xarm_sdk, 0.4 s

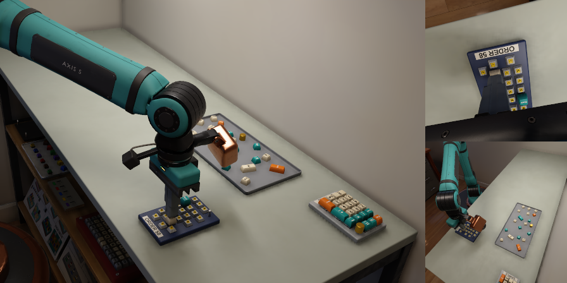R 475 -486 49, 0 0 -100, -11 99 0, 0. Camera 138 -1164 658, 45 73 -51, 87 -48 8
arm.set_servo_cartesian([475.3, -486.1, 48.9, -180.0, -0.2, -173.9])
arm.set_gripper_position(0)

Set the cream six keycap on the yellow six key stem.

arm.set_servo_cartesian([519.3, -419.0, 72.4, -180.0, -0.1, -154.0])
arm.set_gripper_position(201)
